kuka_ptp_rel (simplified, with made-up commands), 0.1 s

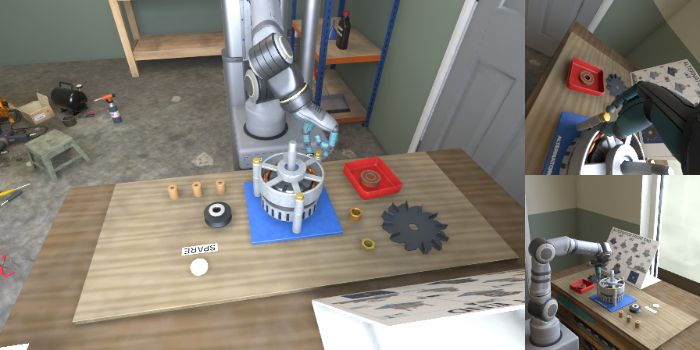R joints -18 -4 -23 112 36 61 -82, 417 59 132, -1 -2 -100, 48 88 -2, 12, tips 12 22 105, 13 57 105, 5 36 62. Torso joints 404. Base. Camera 913 -127 527, -74 10 -67, 14 99 -1

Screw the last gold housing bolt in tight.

PTP_REL {A1 0.21, A2 1.68, A3 -0.11, A4 -1.77, A5 0.05, A6 2.74, A7 -2.94}
GRIP(11.4)
